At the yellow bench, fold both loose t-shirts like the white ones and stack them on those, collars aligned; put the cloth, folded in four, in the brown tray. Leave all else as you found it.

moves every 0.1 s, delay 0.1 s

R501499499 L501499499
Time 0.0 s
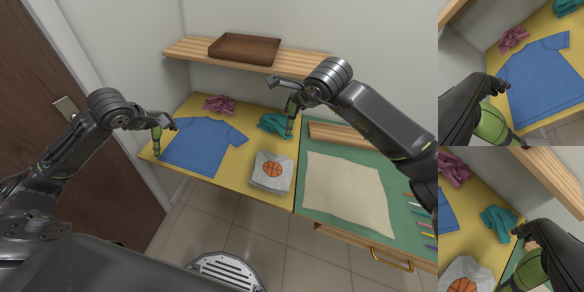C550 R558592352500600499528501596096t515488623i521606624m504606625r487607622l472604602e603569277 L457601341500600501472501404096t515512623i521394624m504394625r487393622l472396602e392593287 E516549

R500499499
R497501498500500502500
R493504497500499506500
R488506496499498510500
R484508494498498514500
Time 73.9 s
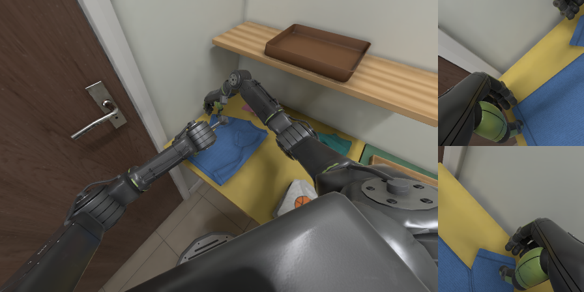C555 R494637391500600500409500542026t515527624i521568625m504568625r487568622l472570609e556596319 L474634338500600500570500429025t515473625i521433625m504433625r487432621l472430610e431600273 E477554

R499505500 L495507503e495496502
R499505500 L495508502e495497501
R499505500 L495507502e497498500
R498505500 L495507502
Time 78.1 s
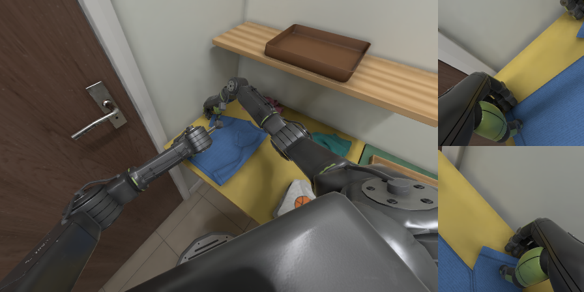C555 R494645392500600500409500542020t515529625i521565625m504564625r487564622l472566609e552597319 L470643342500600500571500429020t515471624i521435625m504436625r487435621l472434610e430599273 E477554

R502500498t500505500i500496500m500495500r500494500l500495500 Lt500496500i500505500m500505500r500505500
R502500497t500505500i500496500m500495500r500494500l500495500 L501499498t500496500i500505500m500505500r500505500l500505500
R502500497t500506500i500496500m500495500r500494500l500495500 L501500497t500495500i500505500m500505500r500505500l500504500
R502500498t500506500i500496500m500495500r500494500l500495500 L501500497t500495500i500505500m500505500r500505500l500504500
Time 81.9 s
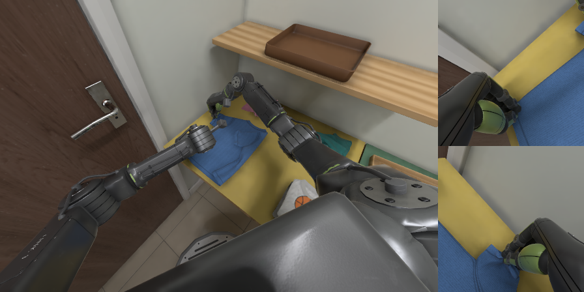C555 R497639390500600500409500542000t515546625i522553626m502549626r487547621l472549609e558597318 L473640339500600500571500429000t514455622i523448626m503450625r487450622l473448609e429596275 E477554

L498499500501498500500t500505501i501496501m500494501r500494500l499495501
L497500500500498500500t500516501i500487501m499489501r500490500l499488501
L497500500t500523501i500482501m499482501r500481500l500483500
L498500500500498499500i500483500m500488500l500485499
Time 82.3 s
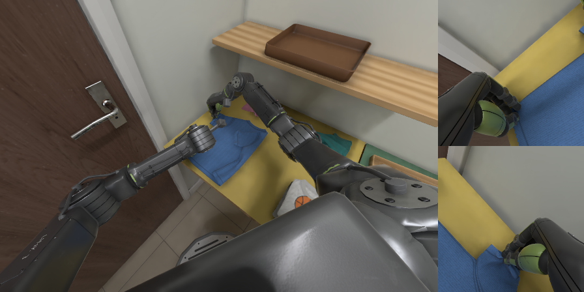C555 R497639390500600500409500542000t515546625i522553626m502549626r487547621l472549609e558597318 L472640340500600500573500431007t514464623i523442627m503442626r487442622l472440610e429596275 E477554

L497499501i499490499m501489500r501491500l500490499e499494503
L498499500500498500500r500496500e498491505
L497500500t501501501l500498500e499493504
Li499500499m500499499r500499500e500497502
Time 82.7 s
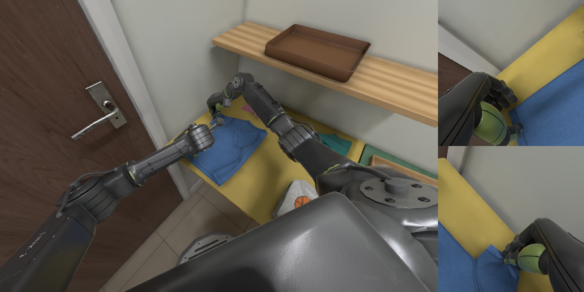C555 R497639390500600500409500542000t515546625i522553626m502549626r487547621l472549609e558597318 L471641340500600500574500433035t514478624i522428626m503429626r487429622l472427609e428594276 E477554

Lt501499500
Lt501499500i499501499m501501499
hold
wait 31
L500501499
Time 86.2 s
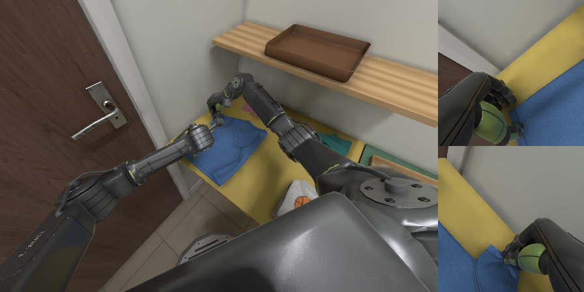C555 R497639390500600500409500542000t515546625i522553626m502549626r487547621l472549609e558598318 L471641340500600500574500433033t515478624i521429625m504429625r488429622l472426609e428594276 E477554

L500504499
L500506499
L499506499
hold
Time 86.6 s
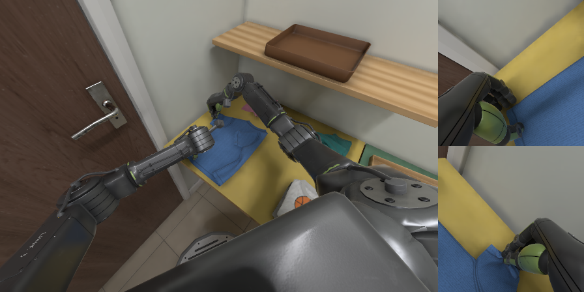C555 R497639390500600500409500542000t515546625i522553626m502549626r487547621l472549609e558598318 L471643341500600500574500433033t515478624i521429625m504429625r488429622l472426609e428594276 E477554

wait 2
Lt500499500
L500500498t500495500i500503500m500504500r500505500l500506500
L501500498
L501500498i500504500m500504500r500505500
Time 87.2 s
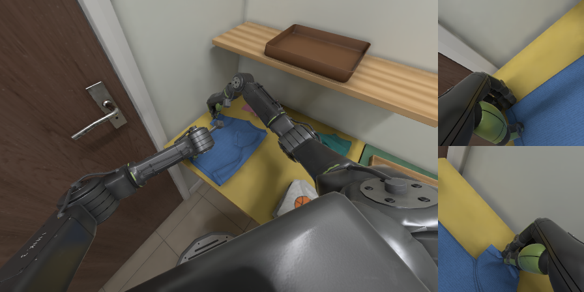C555 R497639390500600500409500542000t515546625i522553626m502549626r487547621l472549609e558598318 L471644340500600500574500433030t515476624i521431625m504431625r488431622l472429609e428595276 E477554

L501500498t500496500i500503500m500504500r500505500l501505500e500497502
L501500497t500496500i500504500m500504500r500505500l501505500e499495504
L501500497t500496500m500504500r500505500l500505500e499495504
R500498499 L501500497t500496500i500504500m500504500r500505500l500505500e500495503
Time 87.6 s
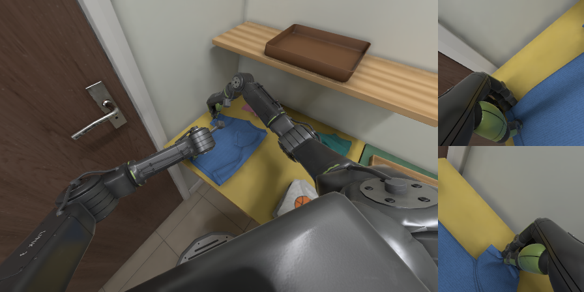C555 R497639390500600500409500542000t515546625i522553626m502549626r487547621l472549609e558597318 L472643340500600500574500433021t515472624i521435625m504436625r488437622l473436609e428593277 E477554

L501500498t500496500i500504500m500504500r500505500l500505500e500494503
L501500498t500496500m500504500r500505500l500505500e500494504
L501500497t500495500i500504500m500504500r500505500l500505500e500494504
L502500497t500495500i500504500m500504500r500505500l500505500e501496503
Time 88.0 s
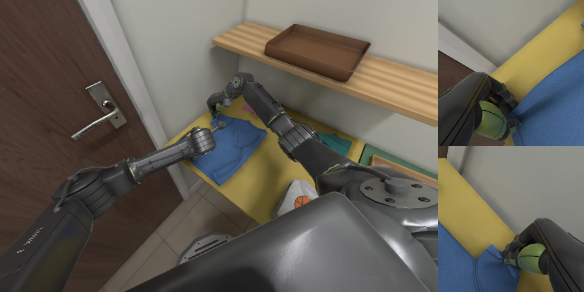C555 R497639390500600500409500542000t515546625i522553626m502549626r487547621l472549609e558597318 L472643339500600500574500433013t515468624i521439625m504441625r488443622l472442609e428591278 E477554

Lt500495500i500504500m500505500r500505500l500505500e502498502
L501500498t500495500i500504500m500505500r500506500l500505500
Lt500494500i500504500m500505500r500506500l500505500
Lt500494500i500505500m500505500
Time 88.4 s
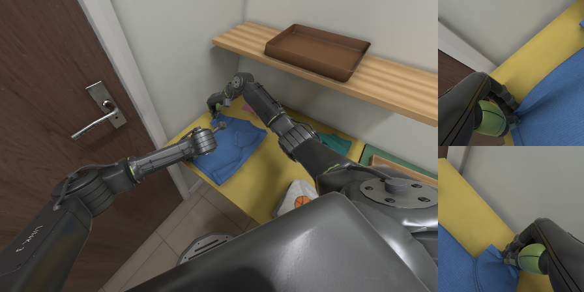C555 R497639390500600500409500542000t515546625i522553626m502549626r487547621l472549609e558597318 L473643339500600500575500433004t515464625i521444625m504446625r487450622l472448609e428590279 E477554

Lt500493500i500505500m500505500
Lt500497499i500506499m500506499
Li500507499m500506499
Lt501493498i500505499m500503498
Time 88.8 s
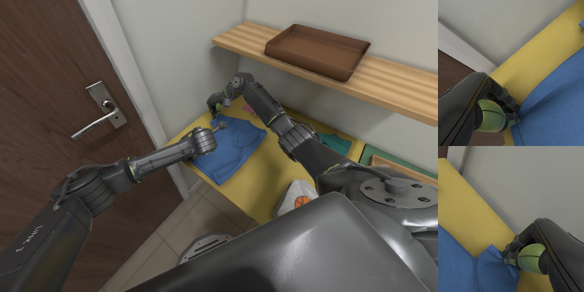C555 R497639390500600500409500542000t515546625i522553626m502549626r487547621l472549609e558597318 L473643339500600500575500433001t514463626i521447626m504449627r488453622l472451609e428590279 E477554

Lt501487496i499505498m500503497
Lt502481494i499507497m500504497
Lt502478493i499509496m500506497
Li499509496
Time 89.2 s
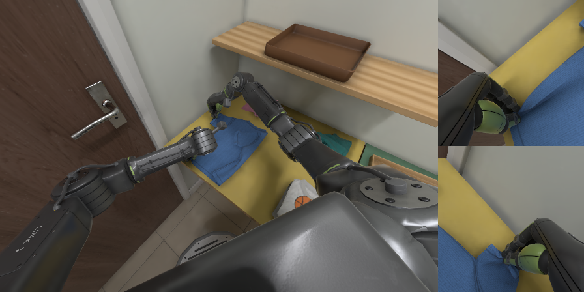C555 R497639390500600500409500542000t515546625i522553626m502549626r487547621l472549609e558597318 L473643339500600500575500433000t515462625i522447626m503448626r488453622l472451609e428590279 E477554

Lt502480493
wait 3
L500497498
L501493497
L502491497
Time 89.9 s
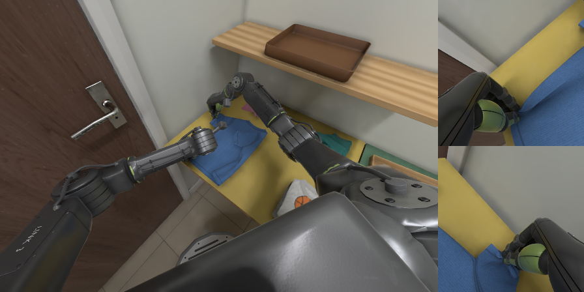C555 R497639390500600500409500542000t515546625i522553626m502549626r487547621l472549609e558597318 L473642338500600500574500433000t514460625i521446626m503448627r488453622l472451609e428590279 E477554

L502491497
L501493498
hold
hold
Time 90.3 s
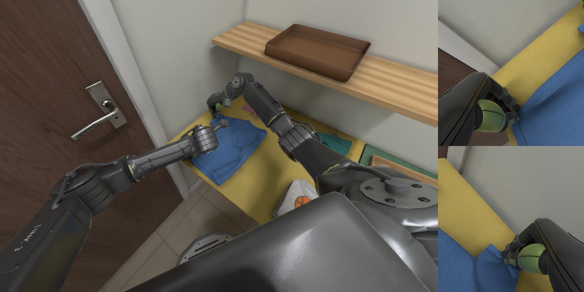C555 R497639390500600500409500542000t515546625i522553626m502549626r487547621l472549609e558597318 L474640338500600500574500433000t514460625i521446626m503448626r488453622l472451609e428589279 E477554

hold
hold
L500499498
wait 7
R503494496 L501497498
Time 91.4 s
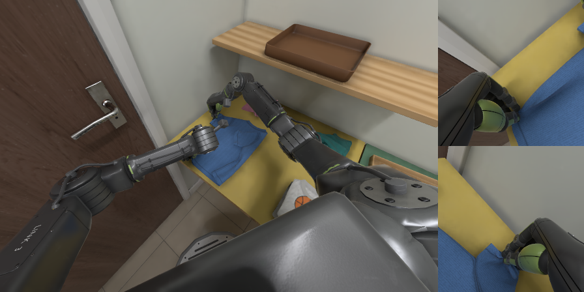C555 R497639390500600500409500542000t515546625i522553626m502549626r487547621l472549609e558597318 L474640338500600500574500433000t514460625i521446626m503448626r488453622l472451609e428589279 E477554

R507490494501501500500 L502496497
R509488493501502500500 L503495497
R508488492500502500500 L502495497
R508488493 L502495497
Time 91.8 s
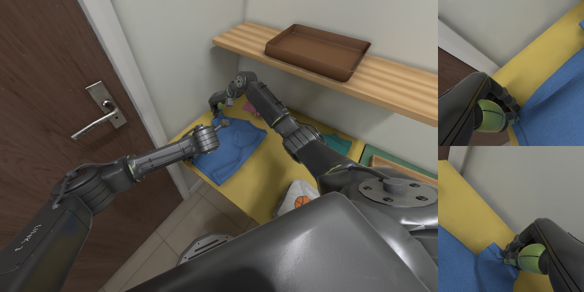C555 R500636388500600501410500543000t515546625i522553626m502549626r487547621l472549609e562598317 L475639337500600500574500433000t514460625i521446626m503448626r488453622l472451609e428589279 E477554

R508489493500502500500 L502495497
R509490491 L502496497
R511492489500502500500m503490494 L502497496
R512493488499503500500 L503498496
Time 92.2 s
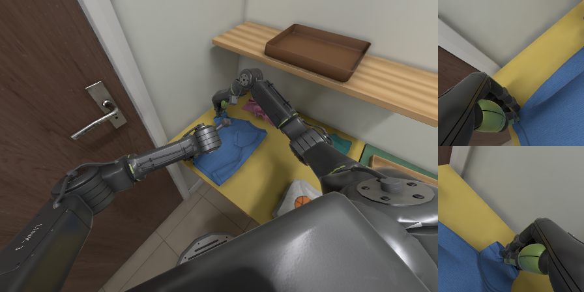C555 R504631385500600501411500545000t515546625i522553626m502549626r487547621l472549609e567599315 L476637336500600500574500433000t514460625i521446626m503448626r488453622l472451609e428588280 E477554

R512494488499503500500 L503498496
R512494488500503500500 L502498497
R512493489500503500500 L502498497
R512493489500503500500 L503498496e502495503
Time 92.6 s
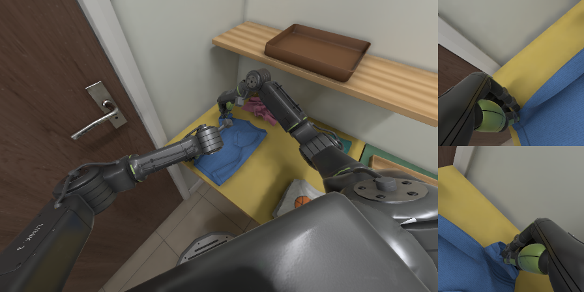C555 R509629380500600500413500549000t515547625i522553626m502550626r487547621l472549609e574600312 L477637335500600500574500433000t514460625i521446626m503448626r488453622l472451609e429589280 E477554

R512494488500503500500 L503498496e501493504
R511498488500503500500 L502498497e501493504
R511503489500503500500 L502500497e501495503
R511505489500503500500 L502501497e502497502
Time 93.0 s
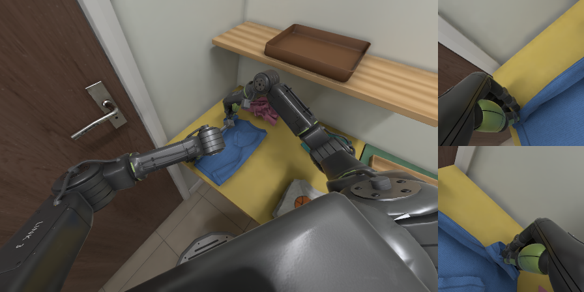C555 R515627375500600500415500553000t515547625i522553626m502550626r487547621l472549609e580600308 L478636334500600500574500433000t514460625i521446626m503448626r488453622l472451609e429587281 E477554

R511504490500503500500 L502501497
R511504490500504500500 L502500497
R512505489500504499500 L501501497
R511504489500503499500 L502501497
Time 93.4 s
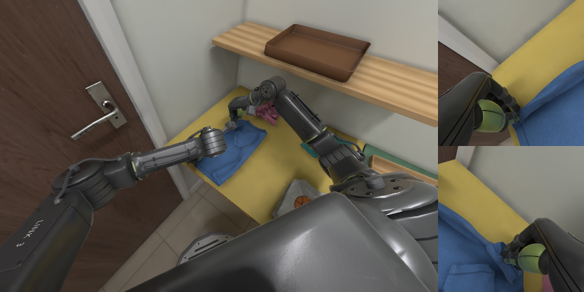C555 R520630371500600500418500558000t515547624i522554626m502550626r487547621l472549609e586602303 L480637333500600500574500433000t514460625i521446626m503448626r488453622l472451609e430586281 E477554

R511504489500503500500 L502501497
R510506490500503500500 L501501497
R509508491500504500500 L501501497
R508509491500504500500 L501501497
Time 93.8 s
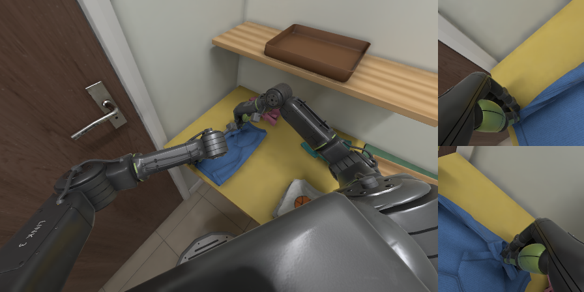C555 R525633367500600500421500562000t515547624i522554626m502550626r487547621l472549609e591602298 L480638332500600500574500433000t514460625i521446626m503448626r488453622l472451609e430587281 E477554

R509509491500503500500 L501501498
R509508491500503500500 L501501498
R509509491500504500500 L502501497
R509508491500504500500 L502501497
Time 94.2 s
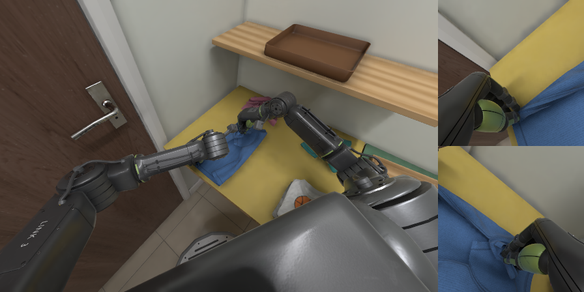C555 R529637363500600500425500566000t515547624i522554627m502550626r487547621l472549609e596603292 L481639332500600500574500433000t514460625i521446626m503448626r488453622l472451609e431587281 E477554

R508508491500503500500 L501501498
R505504494
hold
hold
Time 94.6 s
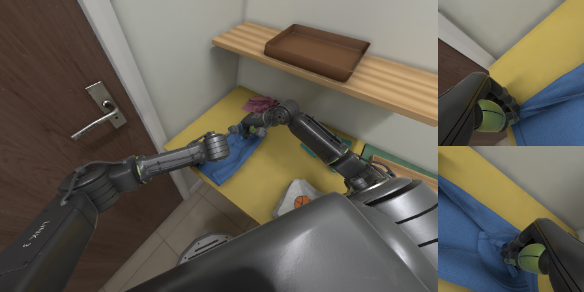C555 R532641360500600500428500569000t515547624i522554627m502550626r487547621l472549609e599603288 L482640331500600500574500433000t514460625i521446626m503448626r488453622l472451609e431588281 E477554

hold
R500499499499500498500t505533484 L500499498499500498500
R501499498497501496500t503520491i498488495m502496497r499506501l499506501 L501498497497500497500t502491496i499503498m501500498r499494501l499495501
R501498498496501496500t501495498i500505499m502510499r499514501l498515501 L501498497497500496500t501506499i500491500m501489500r499485501l498487501
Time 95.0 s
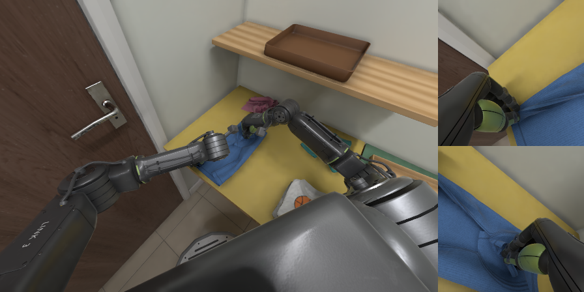C555 R532641360502600499428502569000t515547624i522554627m502550626r487547621l472549609e598603288 L482640331502600499574498433000t514460625i521446626m503448626r488453622l472451609e431588281 E477554

R502498497496501496500t501480500i500515499m502517500r500524502l499522501 L501498498497500496500t500517499i499489499m501482499r500477500l499481501
R502498497497501496500t501475500i499516499m501516499r500516500l501516500 L501499498496500496500t500520500i500483500r500482499l501480499
R501498498497501496500t500476501i499515499m502515500r501508499l501508499 L502499497496500496500t500514500i500488500m500489499r501490499l502488499
R501498498496501496500t500489500i500506500m501508500r501504499l501505499 L502499497497500496500i500493500m500496500r501495499l502494499e498497501
